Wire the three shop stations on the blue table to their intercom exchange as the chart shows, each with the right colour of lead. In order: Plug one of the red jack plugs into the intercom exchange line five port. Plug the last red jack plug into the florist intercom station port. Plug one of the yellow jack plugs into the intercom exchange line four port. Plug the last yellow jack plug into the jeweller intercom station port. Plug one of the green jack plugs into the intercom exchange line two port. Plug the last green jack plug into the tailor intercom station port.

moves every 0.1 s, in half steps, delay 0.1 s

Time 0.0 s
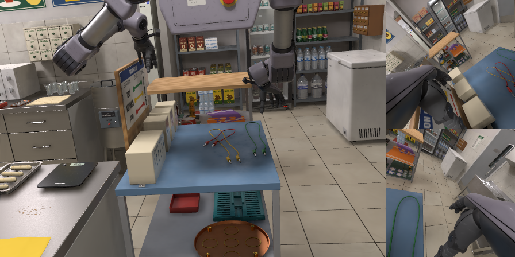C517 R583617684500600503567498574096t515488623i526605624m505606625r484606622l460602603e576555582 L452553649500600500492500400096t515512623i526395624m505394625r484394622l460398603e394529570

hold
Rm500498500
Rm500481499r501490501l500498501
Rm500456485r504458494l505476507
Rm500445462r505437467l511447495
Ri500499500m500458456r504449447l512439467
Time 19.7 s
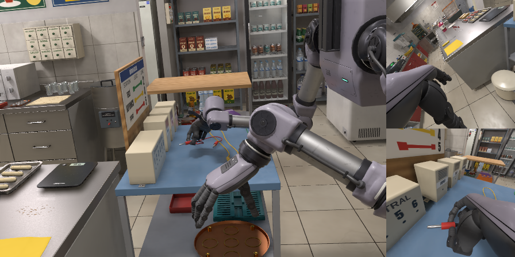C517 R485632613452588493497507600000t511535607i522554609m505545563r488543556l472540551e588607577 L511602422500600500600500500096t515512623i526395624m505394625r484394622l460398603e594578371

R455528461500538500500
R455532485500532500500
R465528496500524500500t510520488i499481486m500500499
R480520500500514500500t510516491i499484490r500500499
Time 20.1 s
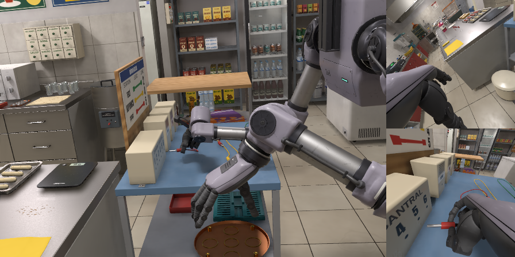C517 R477637608451587503518507598000t512535608i522555609m505545563r488543556l472540551e577607566 L511602422500600500600500500096t515512623i526395624m505394625r484394622l460398603e594578371

R492510499500506500500t509511494i499488493l500500499
hold
Ri499488492
Rr500500501l500500501
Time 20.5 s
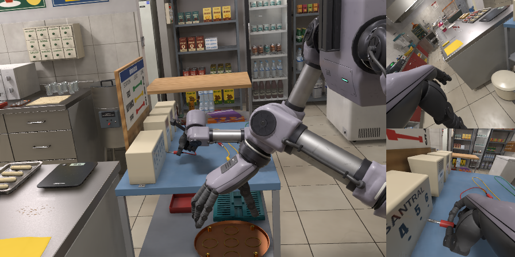C517 R475639608452587505522507597002t517533608i522555610m505545562r488543555l472540550e573605563 L511602422500600500600500500096t515512623i526395624m505394625r484394622l460398603e594578371

hold
hold
hold
hold
hold
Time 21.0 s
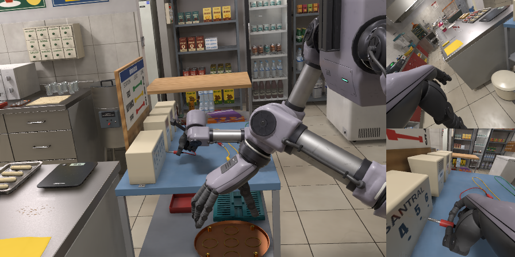C517 R475639608452587505522507597002t518533608i522555610m505545562r488543556l472540551e573605563 L511602422500600500600500500096t515512623i526395624m505394625r484394622l460398603e594578371

Rt502513495
hold
hold
hold
R494498502500496493500
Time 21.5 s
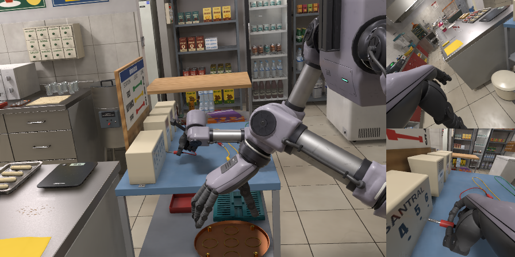C517 R475639608452587505522507597002t517533608i522555610m505545562r488543556l472540551e573605563 L511602422500600500600500500096t515512623i526395624m505394625r484394622l460398603e594578371

R490496503498494487500
R484494504498494487500
R484496504500494490500
R484498502
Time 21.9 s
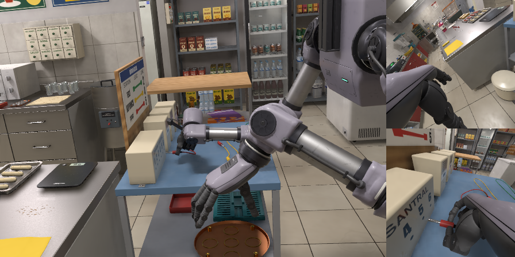C517 R474638608457590503520506598002t517533608i522555610m505545562r488543556l472540551e569604564 L511602422500600500600500500096t515512623i526395624m505394625r484394622l460398603e594578371

R484500502
R478498501
R474498501500502500500
R471498501500506500500
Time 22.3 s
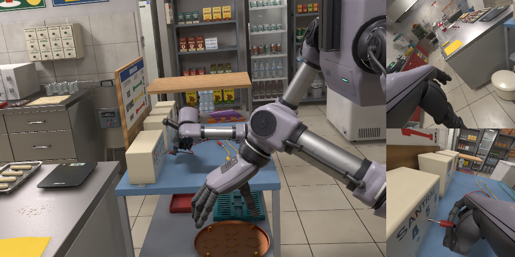C517 R470638609460591503518505598002t517533608i522555610m505545562r488543556l472540551e563601564 L511602422500600500600500500096t515512623i526395624m505394625r484394622l460398603e594578371

R470496499500510500500
R466494500t504515493i499485490m500500501
R466494500500506500500t504517491i499483487
R461492501501506502500t506520490i499481486
